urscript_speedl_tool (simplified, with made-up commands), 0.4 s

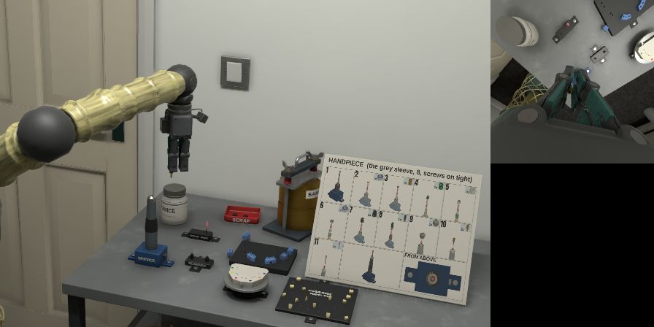R -150 642 1759, -1 100 -2, 30 -1 -95, 8. Base. Camera 896, 2 34 94, 100 -5 0

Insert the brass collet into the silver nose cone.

speedl(in_tool([-0.066, 0.077, -0.026, 0.00, 0.00, 0.72]), a=5)
rq_move(255)
set_base([0.000, 0.000, 0.000])
